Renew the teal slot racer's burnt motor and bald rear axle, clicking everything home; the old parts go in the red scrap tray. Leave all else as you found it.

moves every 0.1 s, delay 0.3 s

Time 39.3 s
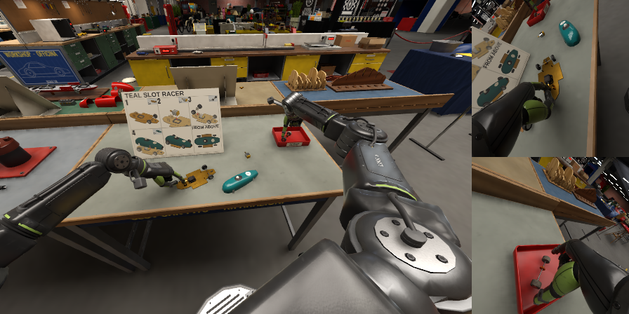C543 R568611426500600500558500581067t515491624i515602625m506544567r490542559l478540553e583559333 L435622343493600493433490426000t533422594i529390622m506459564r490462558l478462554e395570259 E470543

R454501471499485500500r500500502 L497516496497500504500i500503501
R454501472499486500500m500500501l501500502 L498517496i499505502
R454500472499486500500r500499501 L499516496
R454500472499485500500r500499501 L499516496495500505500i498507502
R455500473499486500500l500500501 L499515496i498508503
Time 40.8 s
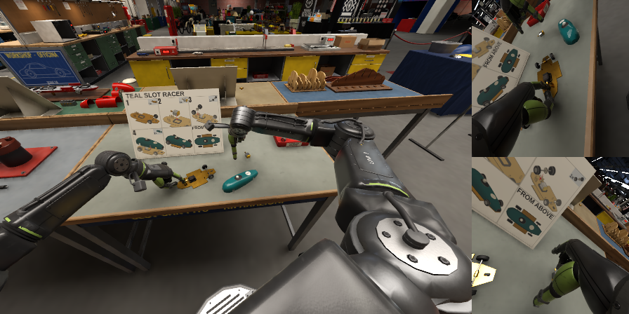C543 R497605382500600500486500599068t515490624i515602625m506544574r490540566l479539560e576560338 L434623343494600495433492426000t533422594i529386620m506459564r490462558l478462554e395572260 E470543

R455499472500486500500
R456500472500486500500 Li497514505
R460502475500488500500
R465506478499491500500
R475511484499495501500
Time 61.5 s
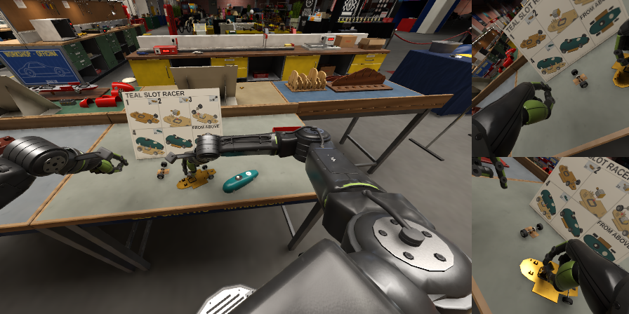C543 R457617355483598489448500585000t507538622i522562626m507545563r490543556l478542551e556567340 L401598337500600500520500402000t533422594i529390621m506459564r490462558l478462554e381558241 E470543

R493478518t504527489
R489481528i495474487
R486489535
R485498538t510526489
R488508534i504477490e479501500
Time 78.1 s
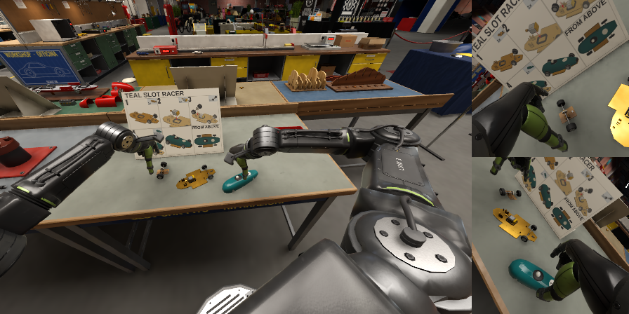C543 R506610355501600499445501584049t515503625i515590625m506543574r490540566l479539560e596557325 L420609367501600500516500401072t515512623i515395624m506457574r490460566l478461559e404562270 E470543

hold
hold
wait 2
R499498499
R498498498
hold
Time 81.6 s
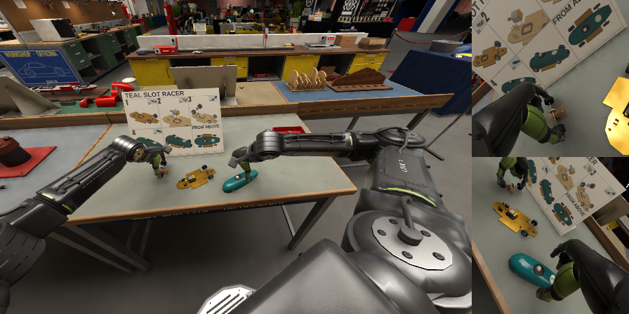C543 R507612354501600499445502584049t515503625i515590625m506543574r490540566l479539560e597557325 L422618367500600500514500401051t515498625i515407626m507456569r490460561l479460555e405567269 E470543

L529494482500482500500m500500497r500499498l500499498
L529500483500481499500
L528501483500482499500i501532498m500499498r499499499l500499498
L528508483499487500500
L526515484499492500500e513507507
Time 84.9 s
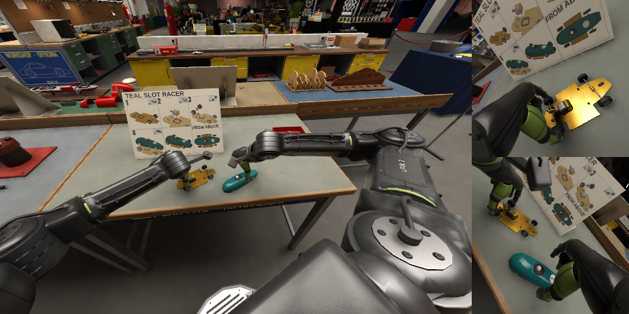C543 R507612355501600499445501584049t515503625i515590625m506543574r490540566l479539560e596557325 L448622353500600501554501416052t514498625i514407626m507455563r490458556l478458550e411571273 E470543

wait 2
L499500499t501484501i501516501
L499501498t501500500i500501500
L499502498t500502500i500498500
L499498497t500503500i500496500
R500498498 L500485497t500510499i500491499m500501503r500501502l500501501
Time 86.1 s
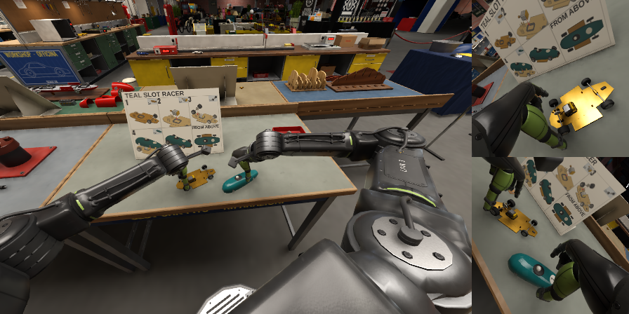C543 R507612355501600499445501584049t515503625i515590625m506543574r490540566l479539560e596557325 L448615352500600500554500416070t515511623i514396624m507456567r490460559l478460554e410568273 E470543

L454486483r500500502l500500502e471491475
L456486483r500500502l500500501e474492475
L459486485m500500501r500500502l500500501e478493476
L462488486r500500502e481494477
L469491488499499499500
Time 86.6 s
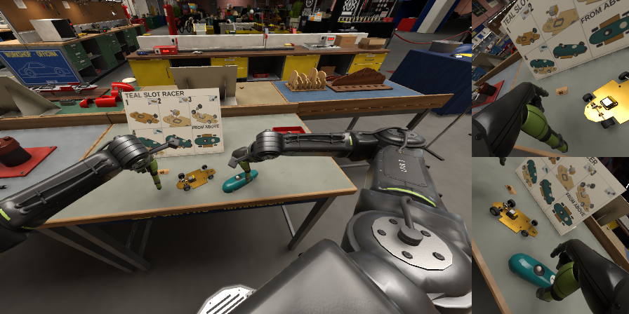C543 R507612355502600499445502584049t515503625i515590625m506543574r490540566l479539560e597557325 L426604344500600500554500416072t515513623i515397624m507456573r490460564l478461559e396561263 E470543

L476492491
L487495494
L495498497
hold
hold
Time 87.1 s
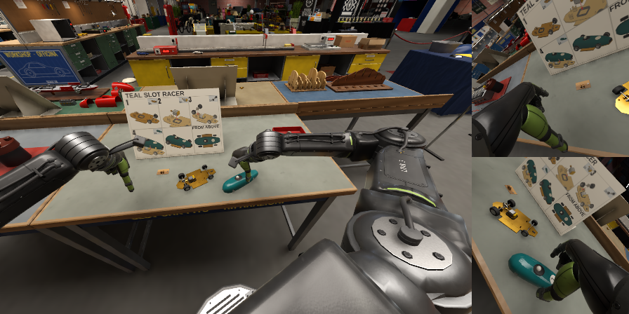C543 R507612355501600499445502584049t515503625i515590625m506543574r490540566l479539560e597557325 L409599339501600499554499416071t515513623i515397624m507456574r490460566l478461560e386559251 E470543

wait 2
Ri501501500
Rt500497500i502505500m500501511
Rt500491500i505509501m499513534
Rt500488499i506509500m499544547
Rt500489498i506509498m501557535
Rm502546514
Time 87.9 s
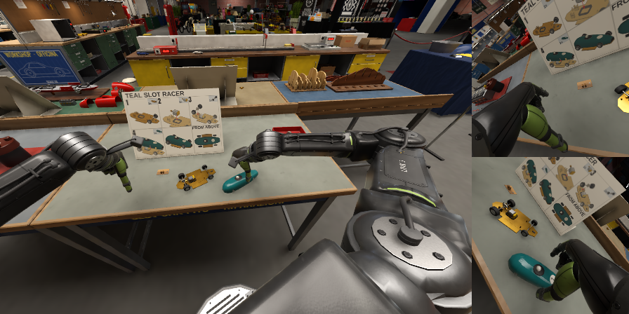C543 R507612355501600499445502584053t515501625i516594626m506543582r490540566l479539560e597557325 L409599338500600499554499416071t515513623i515397624m507456574r490460566l478461560e386559251 E470543

Ri502507498m501523501
hold
hold
Rm500501500
hold
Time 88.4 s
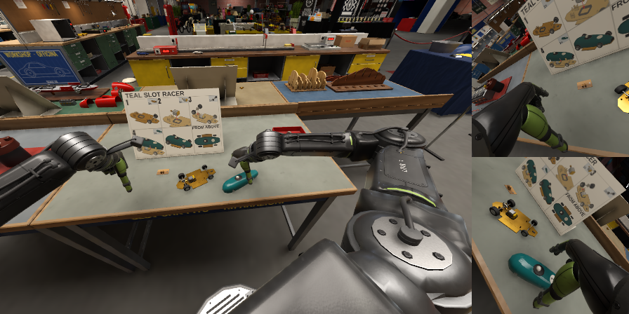C543 R507612355501600499445502584096t515488623i523603625m506605625r490540566l479539560e597557325 L409599338500600499554499416071t515513623i515397624m507456574r490460566l478461560e386559251 E470543

hold
R499506498t500510502i500488501m500488500
R499513498501499501500
R499516497t500508501i500495500m500490500
R500514497500499501500t500505500i500497500m500496500
R499512498
R500510499i500498500m500498500
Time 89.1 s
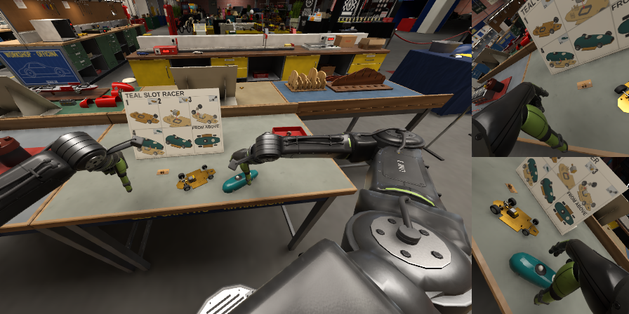C543 R507615355501600500445501583086t515495624i523595626m506597625r490540566l479539560e597558325 L409599338500600499554499416071t515513623i515397624m507456574r490460566l478461560e386559251 E470543

R500508498501500500500t501510501i500495501m500494500r500500498l500500498
R500506498t500505500i500498500m500498500r500500499l500500499
Rt500499500i500501500m500502500r500500501l500500501
Rr500500501l500500501
hold
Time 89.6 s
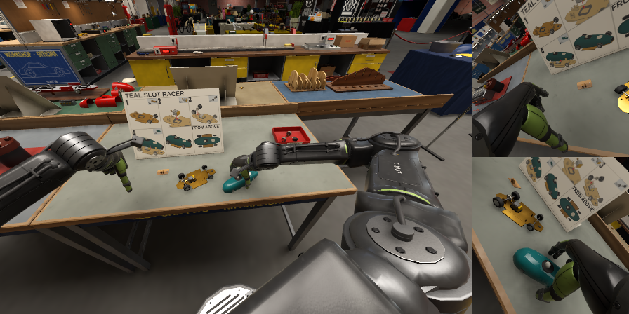C543 R507622354500600500444500583074t515502625i523592626m506591625r490540566l479539559e597561324 L409599338500600499554499416071t515513623i515397624m507456574r490460566l478461560e386559251 E470543

hold
Rt500504500i500496500m500494500
Rt500510500i500490500m500488500
Rt500510500i500490500m500488500
Rt500509500i500490500m500488500
Rt500509500i500489500m500488500
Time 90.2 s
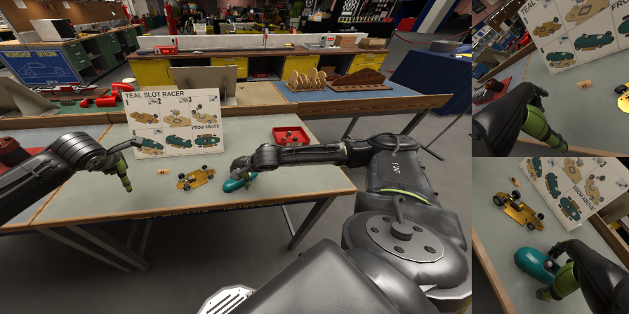C543 R507623354500600500444500583074t515502625i523592626m506591625r490540566l479539559e596561324 L409599338500600499554499416071t515513623i515397624m507456574r490460566l478461560e386559251 E470543

Rt500509500i500488500m500489500
Rt500503499i500499499m500498499
Rt501516497i500496498m500495497r500500498l500500498
Rt502528494i499491497m500490495r500500497l501500497
Rt502529494i499488498m500486496r500500497
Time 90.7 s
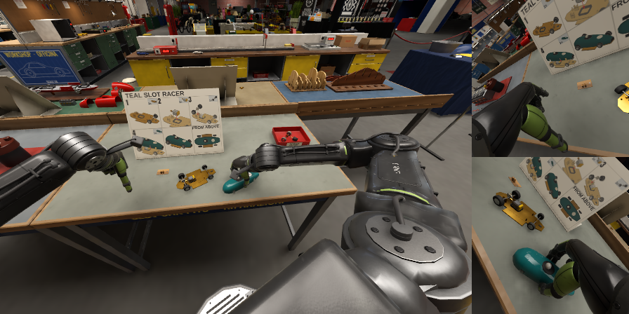C543 R507623354500600500444500583047t515512625i523575626m506574626r490540566l479539559e596561324 L409599338500600499554499416071t515513623i515397624m507456574r490460566l478461560e386559251 E470543

R499497499t502530493i499484497m499483495r500500497l501501497
R497486499i499483497m499482495r500500497
R492474500r500500497l500501498
R482468500t502530492i498486497r500500497l500500498
R471470501
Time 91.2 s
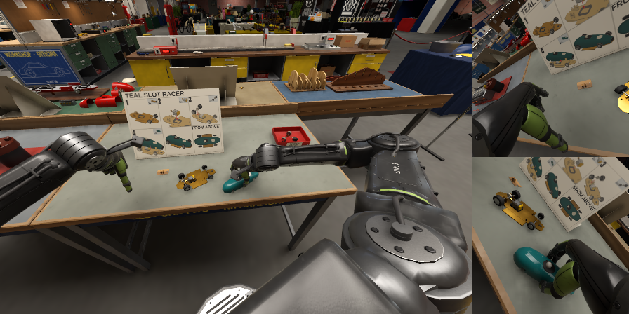C543 R507623354500600500444500583042t515517624i524575625m506574625r490540562l479539556e596561325 L409599338500600499554499416071t515513623i515397624m507456574r490460566l478461560e386559251 E470543

R461480502500501500500m499485495r500501497l500501498
R455492502499502499500e454503525
R453498502
R453499502500502500500m500485495r500501499l500501499
R454500502500502500500
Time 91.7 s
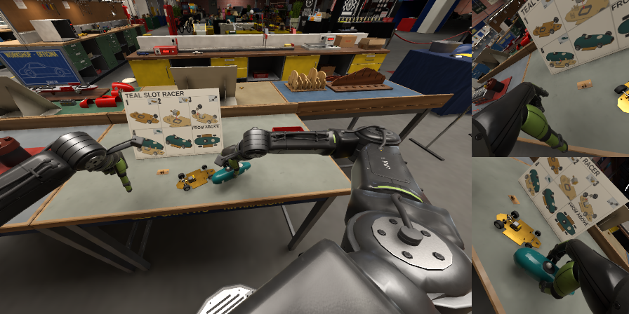C543 R495610355500600500444500583041t515517624i523573625m506572625r490540558l479540553e586560332 L409598338500600499554499416071t515513623i515397624m507456574r490460566l478461560e386559251 E470543

R456500502501502500500
R464504502r499501499
R472510501500501500500
R481512500
R489510500e487504500
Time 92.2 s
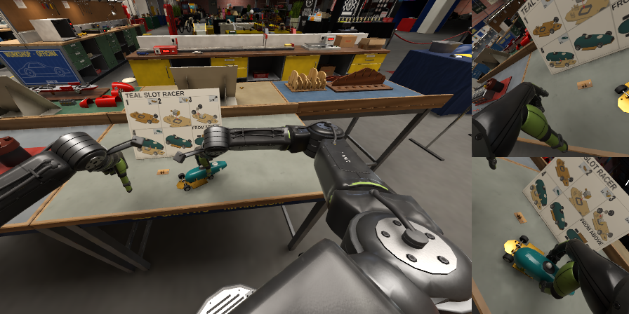C543 R470610357501600499447502585041t515517624i523573625m506572625r490542557l478542551e560563340 L409599338500600499554499416071t515513623i515397624m507456574r490460566l478461560e386559250 E470543

R495506500e494501500
R498501499e497500500
R500500499
hold
hold
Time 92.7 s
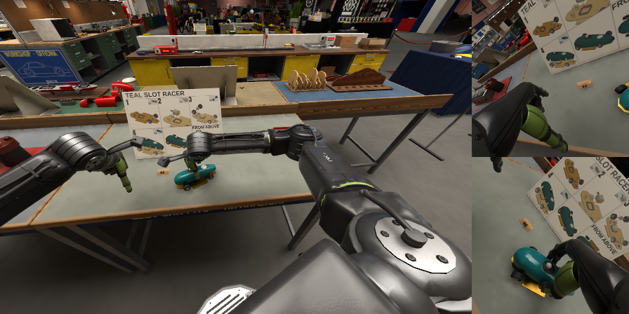C543 R460615358501600499448502585042t515516624i523574625m506572625r489542556l478542551e550566341 L409599338500600499554499416071t515513623i515397624m507456574r490460566l478461560e386559250 E470543

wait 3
R501499499
hold
R501499499
hold
hold
R500503502501499500500
R499507505501497500500
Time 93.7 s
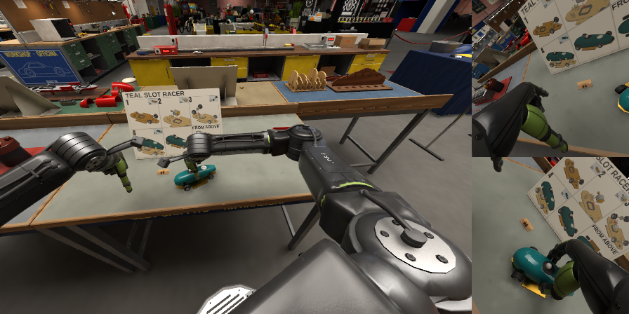C543 R460616358501600499448502586045t515514624i523575625m506574625r489542556l478542551e550566341 L409599338501600499554499416071t515513623i515397624m507456574r490460566l478461560e386559250 E470543

R499508504500498500500
R500505501
R500503499
hold
Rt501533492i499486497r500501500
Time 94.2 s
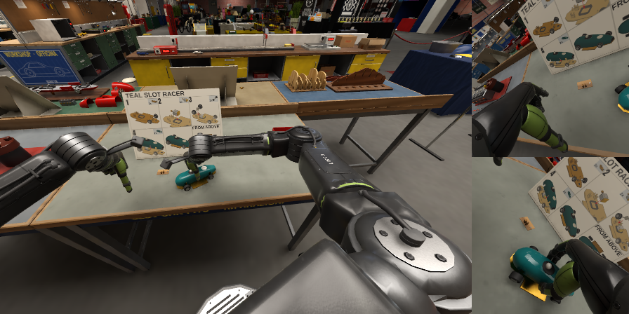C543 R460619359502600499446501584045t515514624i523575625m506574625r489542556l478542551e550567341 L409599338500600499554499416071t515513623i515397624m507456574r490460566l478461560e386559250 E470543

hold
hold
R501500498
R501503498
R501505498
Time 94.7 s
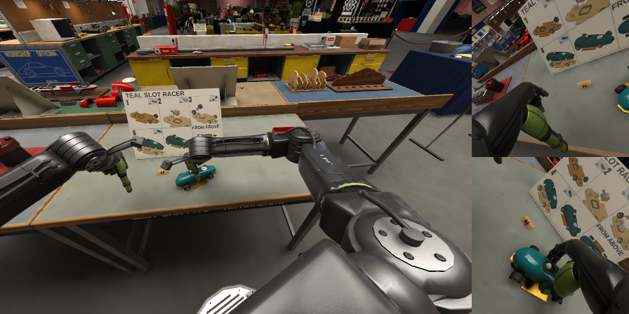C543 R460620359501600499446501584045t515514624i523575625m506574625r490543556l478542551e550567341 L409599338500600499554499416071t515513623i515397624m507456574r490460566l478461560e386559250 E470543

R500506498
R500506499
R501506499
R501508499
R501510499
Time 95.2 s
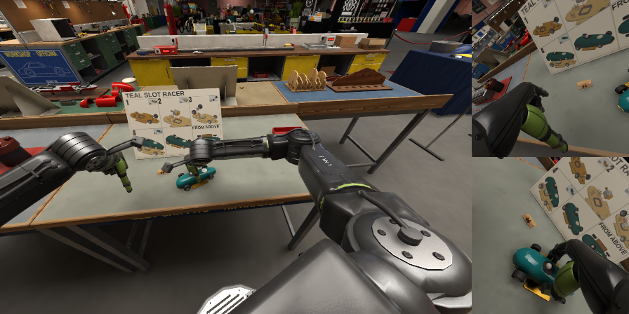C543 R460622359501600499446501584045t514514624i523575625m506574625r490543556l478542551e550569340 L409599338501600499554499416071t515513623i515397624m507456574r490460566l478461560e386559250 E470543

R502511499
R502512499
R502513499t503533492i499485497
hold
R502513498
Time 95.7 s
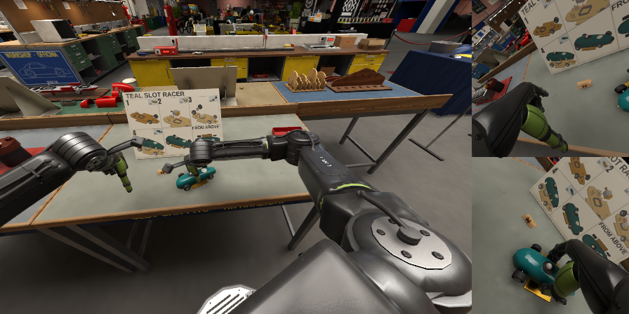C543 R459623360500600500446500584046t514513624i523574625m506573625r490543556l478542551e550570341 L409599339500600499554499416071t515513623i515397624m507456574r490460566l478461560e386559251 E470543

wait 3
R501501499t501518498i499493499m500492498
R502501498t500501500i500499500m500499500
Rt500498500i500502500m500502500
R502500497500499500500t500497500i500504500m500504500
R502488497t500492500i500511500m500513500r500499502l500499501
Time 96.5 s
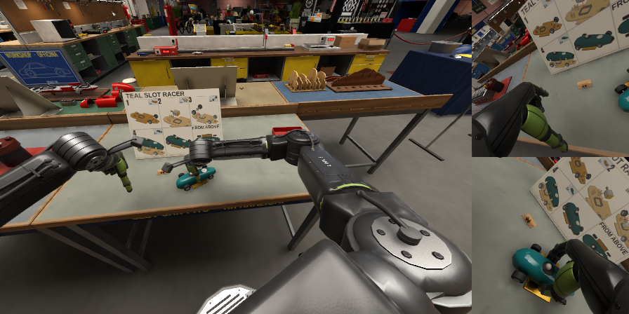C543 R459622360501600499446501584047t514512624i523574625m506573625r490543556l478542551e550569341 L409599339501600499554499416071t515513623i515397624m507456574r490460566l478461560e386559251 E470543

R502474497t500484500i500523500m500524500r500500504l501498505
R509465494t500489500i500519500m500519500r500499504l500499503
R518464488t501496500i500509500m500509500l501498503
R528469483500501500500i500499500r500497504l501498503 L501499499
R534477480i500498500m500499500e528488498
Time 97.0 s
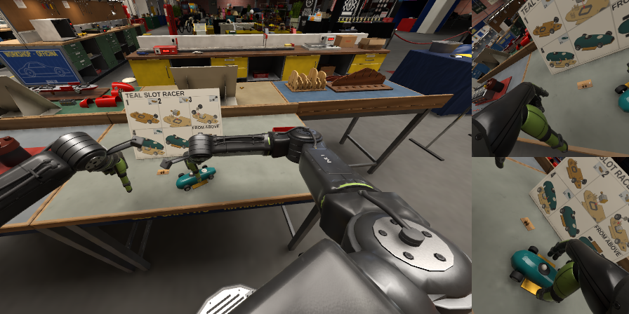C543 R460616358501600499446501584080t514498624i523593626m506593625r490542559l478540554e551567341 L409599338501600499554499416071t515513623i515397624m507456574r490460566l478461560e386559250 E470543

R534482480r500499503e530487497
R530485482r500500502l500500501
R525488485l500500501
R519489488499501500500r500501502
R510494493l500501501
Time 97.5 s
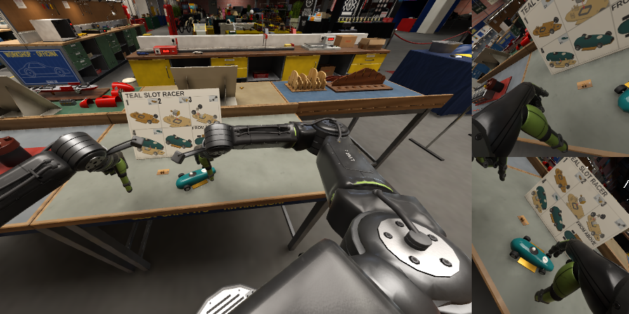C543 R476602349501600500447501584084t515497624i523596625m506596625r490540564l479538558e564560340 L409599338500600499554499416071t515513623i515397624m507456574r490460566l478461560e386558250 E470543

R503498497
hold
hold
hold
hold
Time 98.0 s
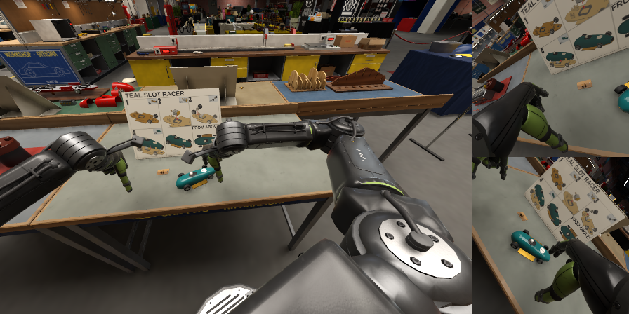C543 R483599346501600499447501585084t515497624i523596625m506596625r490541566l478539559e571558339 L409599338500600499554499416071t515513623i515397624m507456574r490460566l478461560e386559251 E470543

hold
hold
hold
hold
hold
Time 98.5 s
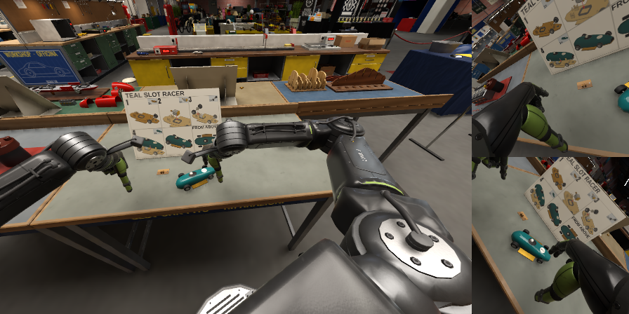C543 R483599346501600499447501585084t515497624i523596625m506596625r490541566l478539559e571558339 L409598338500600499554499416071t515513623i515397624m507456574r490460566l478461560e386559251 E470543

hold
hold
hold
hold
hold
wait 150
done
